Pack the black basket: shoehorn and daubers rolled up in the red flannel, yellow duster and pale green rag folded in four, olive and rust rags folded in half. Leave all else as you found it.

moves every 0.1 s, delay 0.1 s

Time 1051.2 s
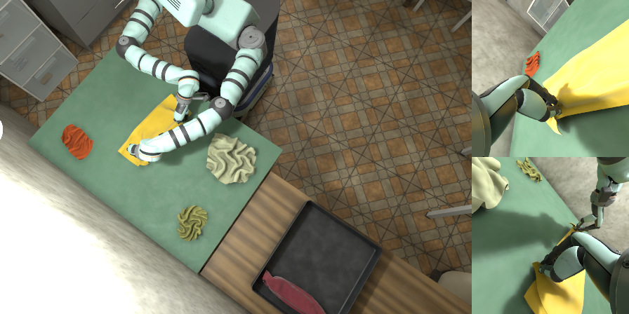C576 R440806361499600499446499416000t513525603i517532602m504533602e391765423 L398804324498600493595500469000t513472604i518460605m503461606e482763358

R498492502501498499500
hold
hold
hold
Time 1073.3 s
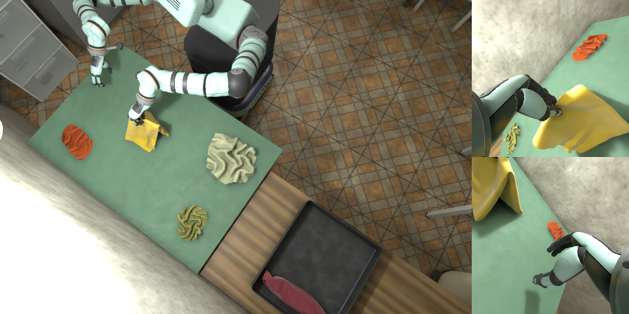C576 R365782398500600500458500409051t513507605i518571605m503571605e343766482 L405775351494600493564509576000t513473605i518462604m503461605e498728365

L502482498497499503500
L502482498497499503500
L502482497497499502500
L502483496496499502500
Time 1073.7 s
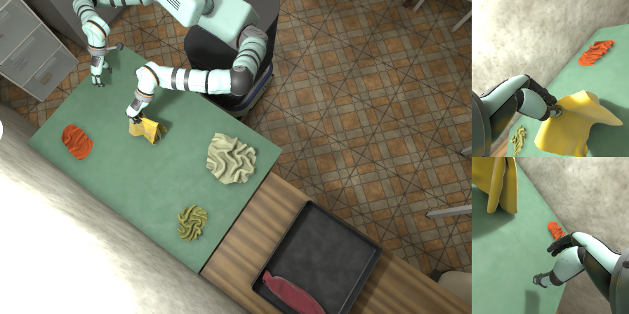C576 R365782398500600500458500409051t513507605i518571605m503571605e343766482 L405767349491599489563515576000t513473605i518462604m503461605e499726366

L502483496496499503500
L502482495497500503500
L502482495497500503500
L502483496496499503500
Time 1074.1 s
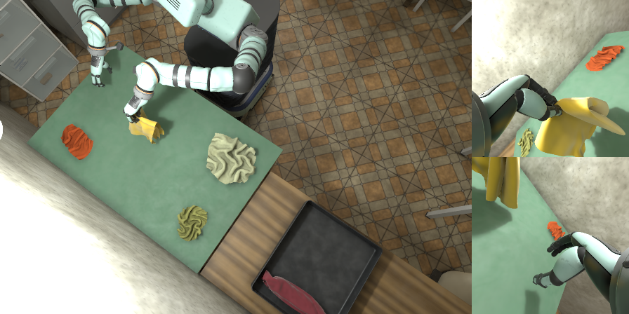C576 R365782398500600500458500409051t513507605i518571605m503571605e343766482 L405760347487598484562521576000t513473605i518462604m503461605e501725367

L502483496496499503500
L502483496497499503500
L503484496497499503500
L503486496497499502500
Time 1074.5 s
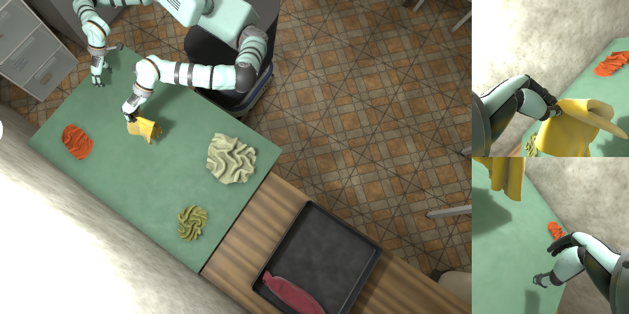C576 R365782398500600500458500409051t513507605i518571605m503571605e343766482 L405753344483596479560527575000t513473605i518462604m503461605e503723368

L502488497497500502500
L501493499
hold
hold
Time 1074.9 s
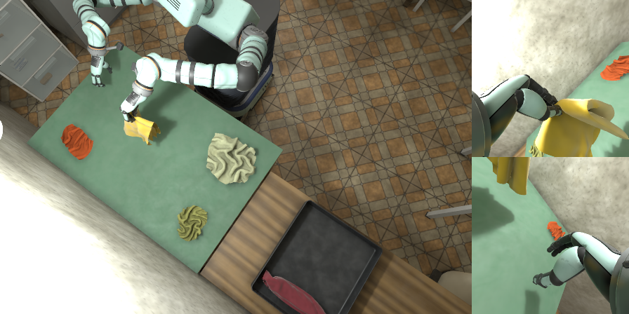C576 R365782398500600500458500409051t513507605i518571605m503571605e343766482 L406750343481595476559531575000t513473605i518462604m503461605e503723368

hold
hold
hold
hold
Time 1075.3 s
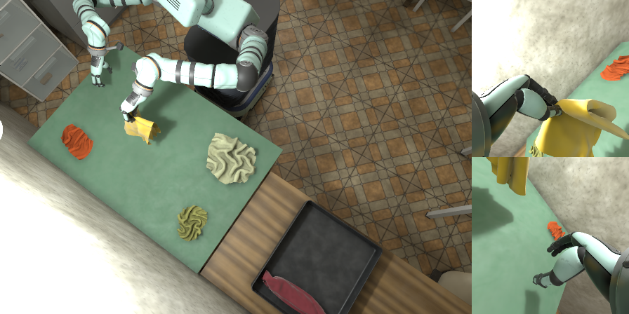C576 R365782398500600500458500409051t513507605i518571605m503571605e343766482 L406750343481595475559531575000t513473605i518462604m503461605e503723368

hold
hold
hold
hold
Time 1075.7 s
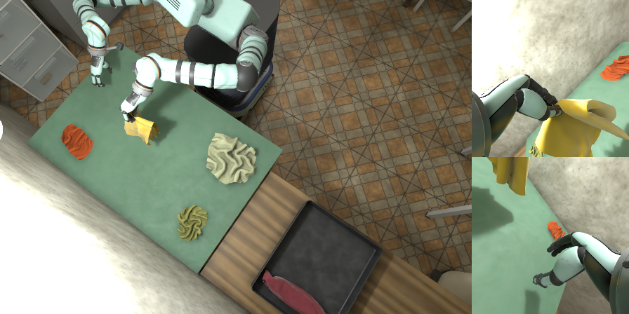C576 R365782398500600500458500409051t513507605i518571605m503571605e343766482 L406750343481595476559531575000t513473605i518462604m503461605e503723368

hold
R501498501 L506497499
R500497502500501500500 L512496497500499500500
R499496502 L517496496
R499496502500501500500 L521496495500499500500e514507493
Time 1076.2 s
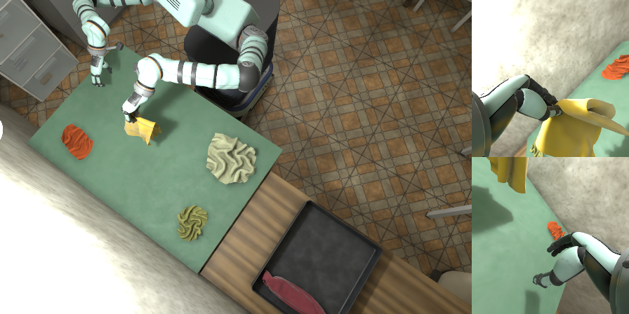C576 R365782399500600500457500410051t513507605i518571605m503571605e343765482 L409749342481595475558531575000t513473605i518462604m503461605e507723367

R499497502500502500500 L522495494
R498497502 L522495493500499500500
R498497503500502500500 L523495493
R498497503500502500500 L523495494500499500500
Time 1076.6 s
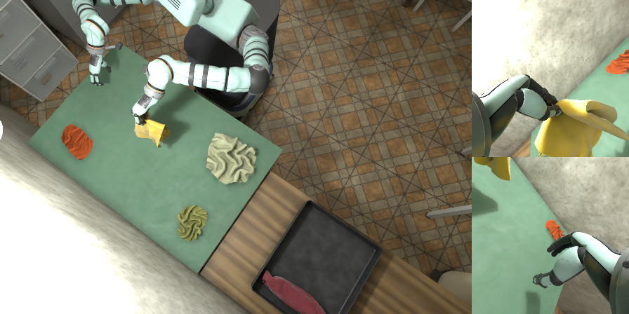C576 R364781399500600500455500411051t513507605i518571605m503571605e343764483 L418748339481595475557531576000t513473605i518462604m503461605e516725365

R499496503500502501500 L523495494500498500500
R499496503 L522495494
R498497502500501500500 L522494494
R498497502500502500500 L522495494501499500500
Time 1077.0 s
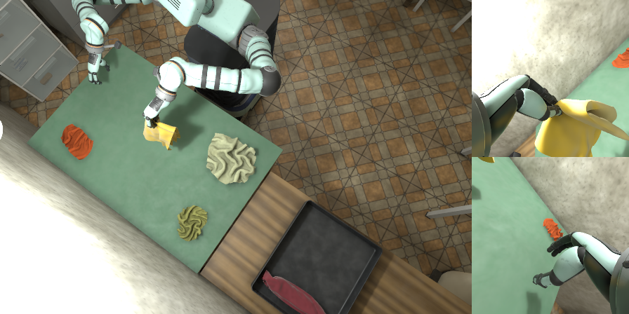C576 R362781400500600500453500412051t513507605i518571605m503571605e343764484 L428746336482595475556531577000t513473605i518462604m503461605e524727365

R498496503500502500500 L520495494e512510496
L518495495500499499500e509510496
R499497502500501500500 L515497496
L511497498500499500500
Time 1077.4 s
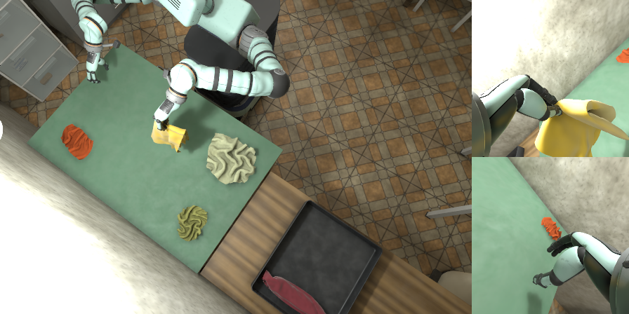C576 R362780401500600500451500413051t513507605i518571605m503571605e343763485 L436745333482595475555531577000t513473605i518462604m503461605e530730365

L506497500
hold
R500499501
hold
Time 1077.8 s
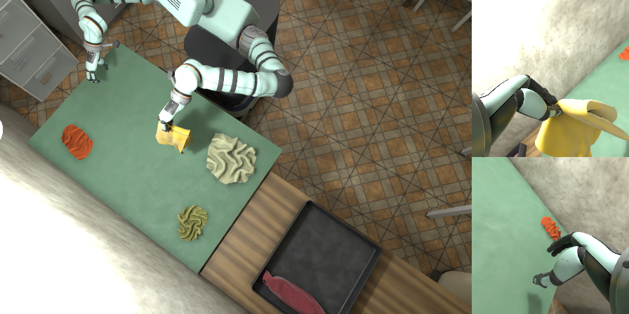C576 R361780401500600500451500413051t513507605i518571605m503571605e343763485 L438745333482595475555531578000t513473605i518462604m503461605e531731365

hold
hold
L501498501
hold
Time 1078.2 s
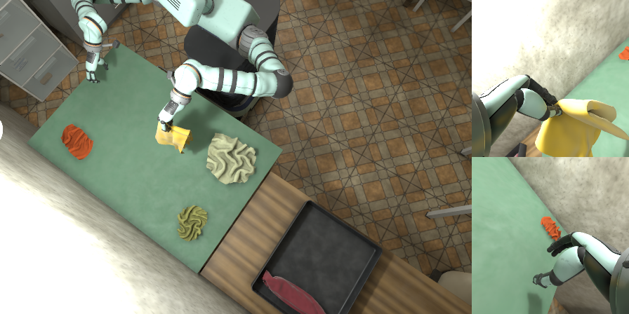C576 R361780401500600500451500413051t513507605i518571605m503571605e343763485 L438745333482595475555530578000t513473605i518462604m503461605e531730365

B500504500
B500510500
B500516500
B501522500
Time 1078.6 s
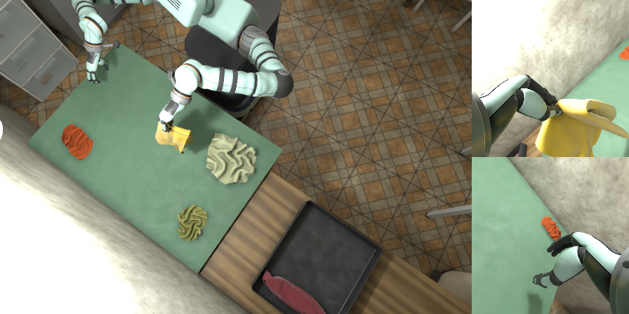C576 R363780400500600500451500413051t513507605i518571605m503571605e346763482 L440745331483595475555530578000t513473605i518462604m503461605e534731363

B501528500
B500534500
B500539500
B501544500
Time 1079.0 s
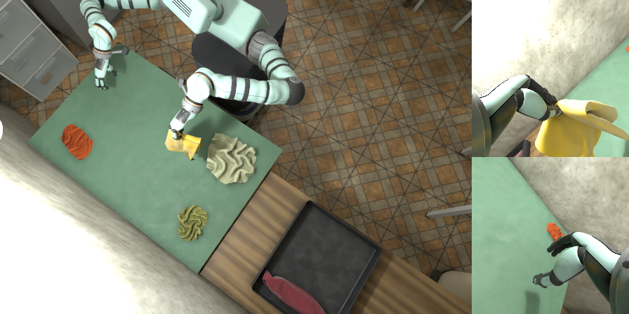C576 R374780392500600500451500413051t513507605i518571605m503571605e358763474 L451745323483595475555530578000t513473605i518462604m503461605e546731354

B501549500
B501553500
B501557500
B501561500
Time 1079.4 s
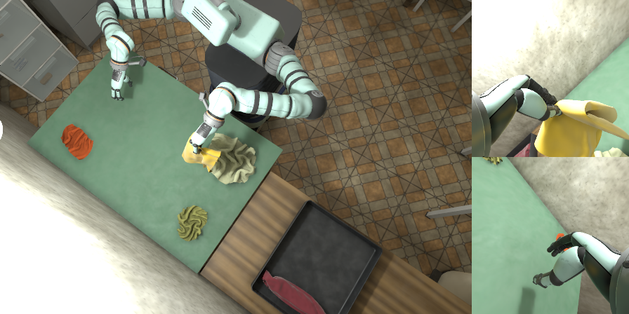C576 R392780379500600500451500413051t513507605i518571605m503571605e377763460 L469745310483595475555530578000t513473605i518462604m503461605e565731340

B501564500
B501567501
B501569501
B502570500
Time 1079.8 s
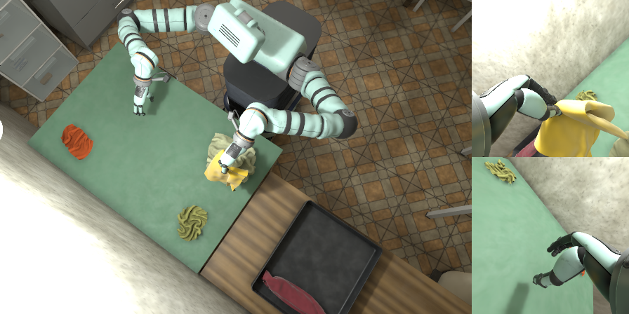C576 R415780361500600500451500413051t513507605i518571605m503571605e401763443 L492745293483595475555531578000t513473605i518462604m503461605e589730323

B502571500
B501572500
B501573500
B501572500
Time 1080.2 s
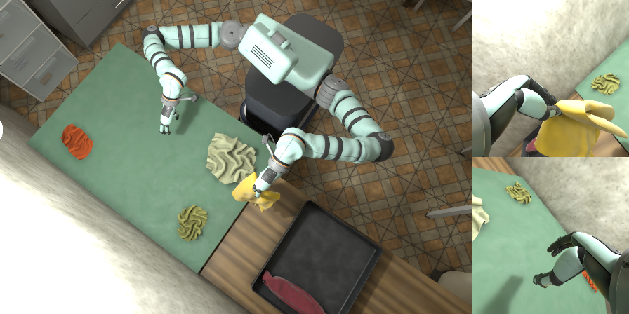C576 R441780343500600500451500413051t513507605i518571605m503571605e426763424 L518745274483595475555530578000t513473605i518462604m503461605e614731304

B501571500
B502569500
B502567500
B501565500
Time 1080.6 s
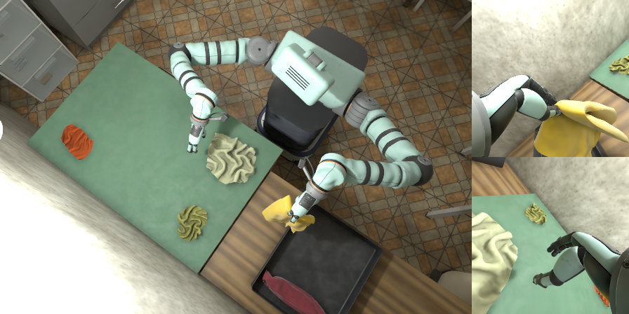C576 R466780324500600500451500413051t513507605i518571605m503571605e451763406 L543745256482595475555531578000t513473605i518462604m503461605e639731286

B501562500
B501558500
B501554500
B501550500
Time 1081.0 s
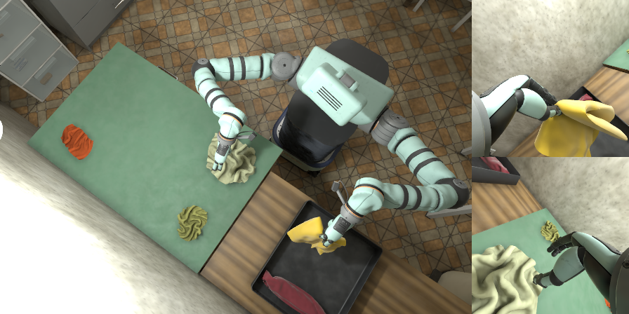C576 R488780308500600500451500413051t513507605i518571605m503571605e472763390 L565745240482595475555531578000t513473605i518462604m503461605e660731270

B501546500
B500541500
B500535500
B501529501
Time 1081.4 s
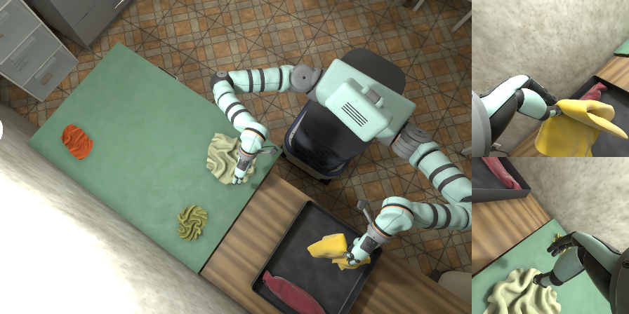C576 R504780296500600500451500413051t513507605i518571605m503571605e487763379 L581745228482595475555530578000t513473605i518462604m503461605e675731260

B501523500
B500518500
L499498502 B500512500
B500505500
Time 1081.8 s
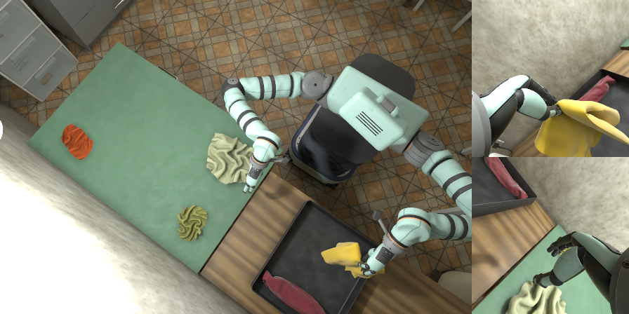C576 R512780291500600500451500413051t513507605i518571605m503571605e494763374 L589745222482595475555530578000t513473605i518462604m503461605e682731255

hold
hold
hold
hold
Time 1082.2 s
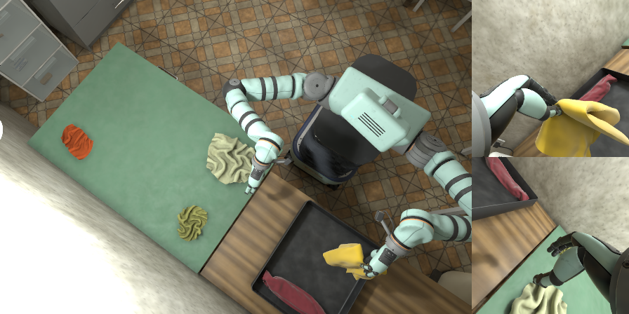C576 R512780291500600500451500413051t513507605i518571605m503571605e494763374 L589745222483595475555530578000t513473605i518462604m503461605e682731255

hold
hold
hold
hold
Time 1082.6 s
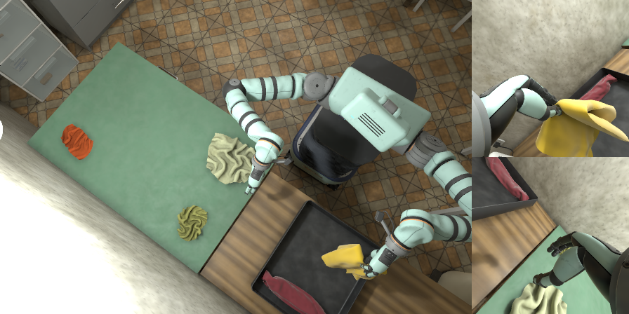C576 R512780291500600500451500413051t513507605i518571605m503571605e494763374 L589745222483595475555530578000t513473605i518462604m503461605e682731255

hold
hold
hold
hold
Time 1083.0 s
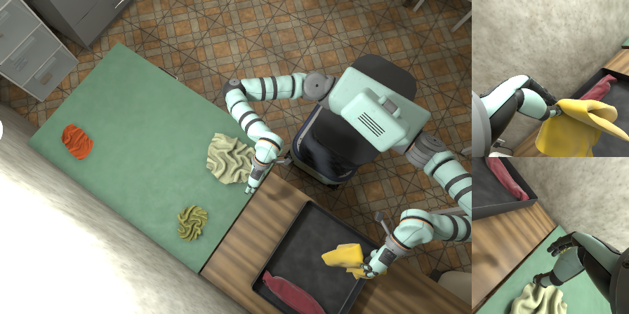C576 R512780291500600500451500413051t513507605i518571605m503571605e494763374 L589745222483595475555530578000t513473605i518462604m503461605e682731255

hold
hold
hold
hold
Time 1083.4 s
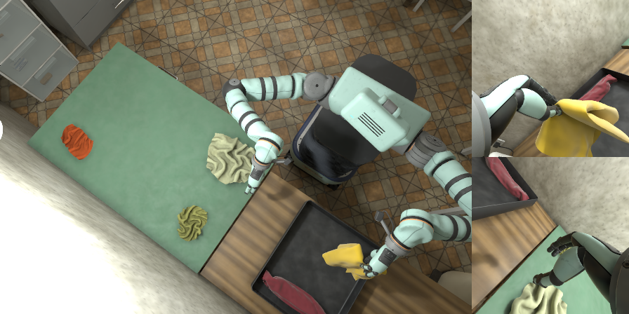C576 R512780291500600500451500413051t513507605i518571605m503571605e494763374 L589745222483595475555530578000t513473605i518462604m503461605e682731255

hold
hold
hold
hold
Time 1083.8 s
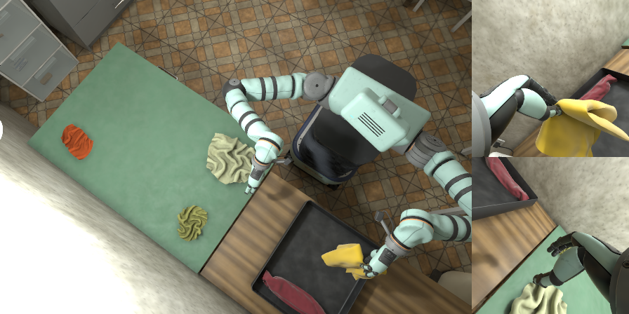C576 R512780291500600500451500413051t513507605i518571605m503571605e494763374 L589745222483595475555530578000t513473605i518462604m503461605e682731255

hold
hold
hold
hold
hold
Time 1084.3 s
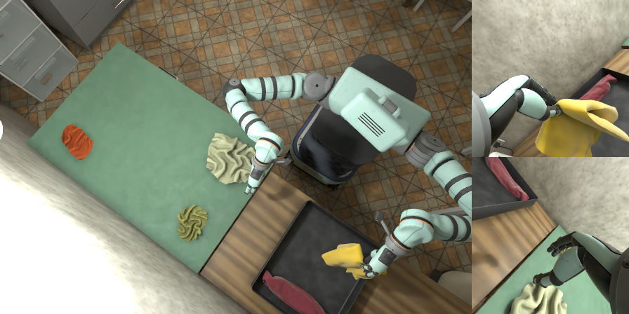C576 R512780291500600500451500413051t513507605i518571605m503571605e494763374 L589745222483595475555530578000t513473605i518462604m503461605e682731255

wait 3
L505499504
L510501506501500499500
L514501507502500499500
L516501508503500499500
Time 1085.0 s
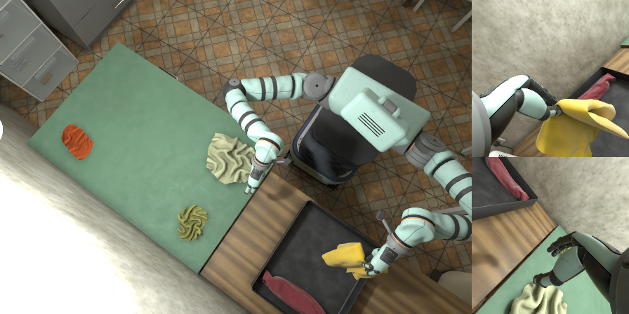C576 R512780291500600500451500413051t513507605i518571605m503571605e494763374 L592746224483596476555529578000t513473605i518462604m503461605e685731255

L516503509503500498500
L515504508502500498500
L513506508502500498500
L511509508503500498500
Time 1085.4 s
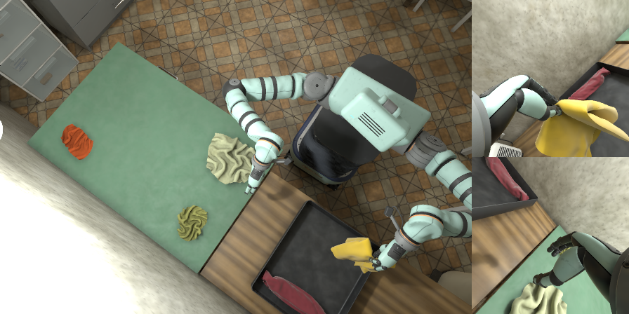C576 R512780291500600500451500413051t513507605i518571605m503571605e494763374 L598748227485597479555526579000t513473605i518462604m503461605e691733256

L509512506
L506514506502500498500
L505514505502500498500
L504514505502500499500
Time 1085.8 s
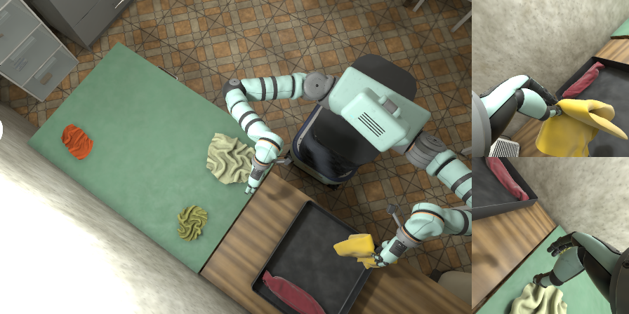C576 R512780291500600500451500413051t513507605i518571605m503571605e494763374 L602754230488598482556521580000t513473605i518462604m503461605e694735257

L503515504502500499500
L502515503502500498500
L500515500503500498500
L498514497503500498500
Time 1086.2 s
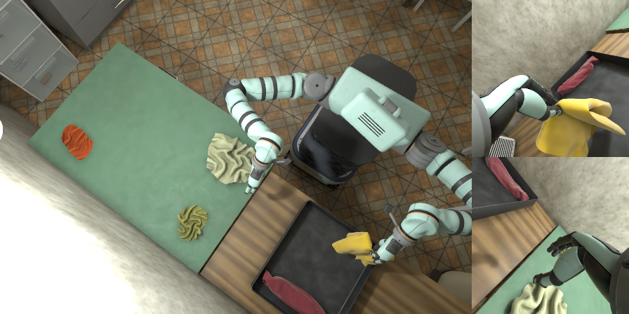C576 R512780291500600500451500413051t513507605i518571605m503571605e494763374 L603761231490598485556518581000t513473605i518462604m503461605e694737256

L496513493502500498500
L494511491502500499500
L493510491503500499500
L493510491502500498500
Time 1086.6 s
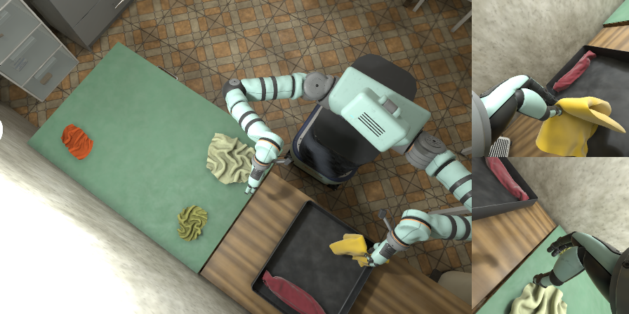C576 R512780291500600500451500413051t513507605i518571605m503571605e494763374 L600768227492599489557513581000t513473605i518462604m503461605e691738254

L493510490502500499500
L492509490502500499500
L492509489502500498500e487500495
L492509489502500498500e486498496
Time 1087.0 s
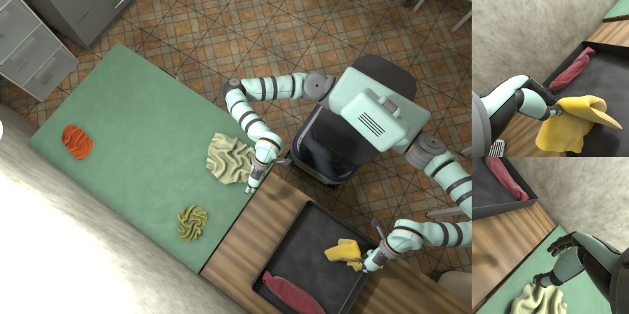C576 R512780291500600500451500413051t513507605i518571605m503571605e494763374 L597773223495600493557508582000t513473605i518462604m503461605e686738252

L493508490502500499500e487502495
L493508490502500499500
L493508489502500499500
L492508489502500498500
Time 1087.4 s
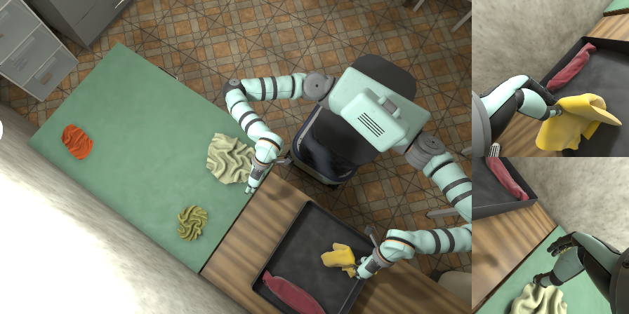C576 R512780291500600500451500413051t513507605i518571605m503571605e494763374 L593777217498600497557504582000t513473605i518462604m503461605e682739250

L493507491502500498500
L495506493
L498502497501500500500
hold
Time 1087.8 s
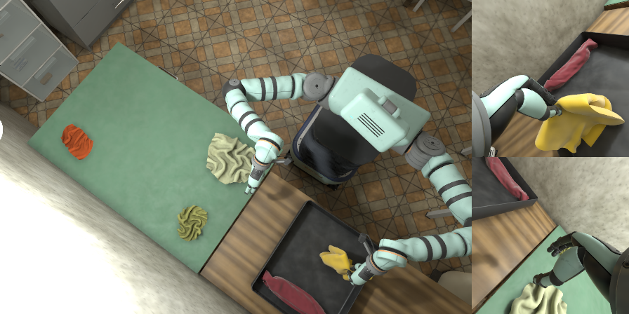C576 R512780291500600500451500413051t513507605i518571605m503571605e494763374 L590781213500600500557500582000t513473605i518462604m503461605e678740249

hold
hold
hold
hold
L498502497
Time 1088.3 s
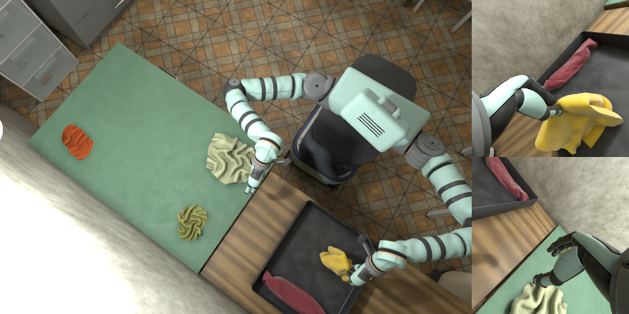C576 R512780291500600500451500413051t513507605i518571605m503571605e494763374 L590781214500600501557500582000t513473605i518462604m503461605e678740249

L496504494501500499500
L495505493
L495506493501500499500
L495506493501500499500
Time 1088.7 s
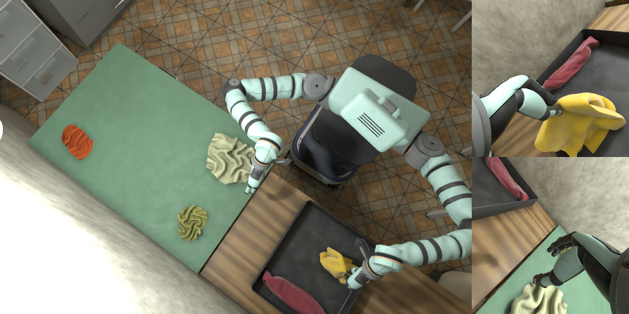C576 R512780291500600500451500413051t513507605i518571605m503571605e494763374 L588784210501600502557497582000t513473605i518462604m503461605e674741247

L494506492501500499500
L494506492501500499500
L495506493501500499500
L495506493501500500500
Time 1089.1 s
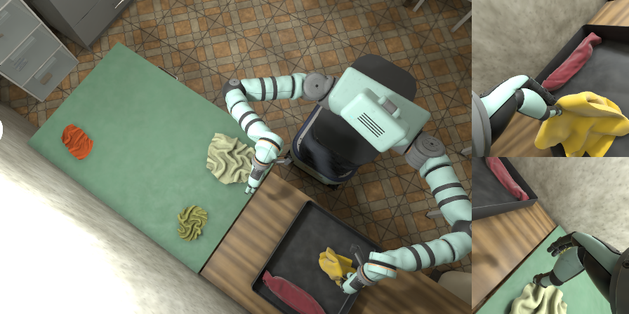C576 R512780291500600500451500413051t513507605i518571605m503571605e494763374 L585787206503600504557494582000t513473605i518462604m503461605e670743246

L495506493501500500500
L495507493501500499500
L495507493501500499500
L495507493501500499500
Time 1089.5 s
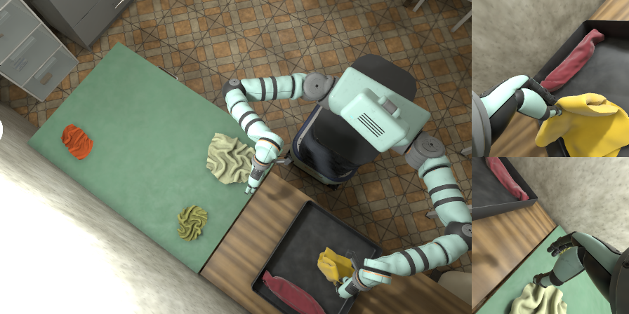C576 R512780291500600500451500413051t513507605i518571605m503571605e494763374 L583791203504600507557492581000t513473605i518462604m503461605e665745245

L496507493501500499500
L495507494501500499500
L496508494502500499500
L496509494502500499500
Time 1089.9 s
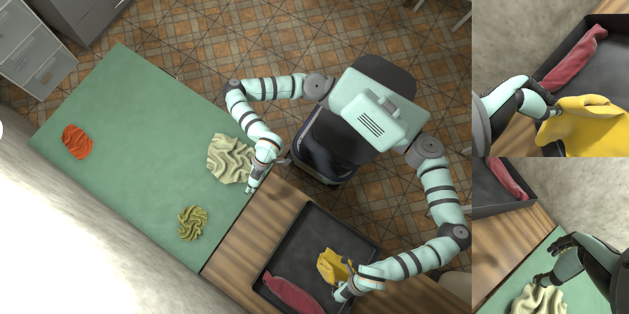C576 R512780291500600500451500413051t513507605i518571605m503571605e494763374 L581795200506599510557489581000t513473605i518462604m503461605e661748244

L496508494501500499500
L496508495501500499500
L496508495501500499500
L496508494502500499500
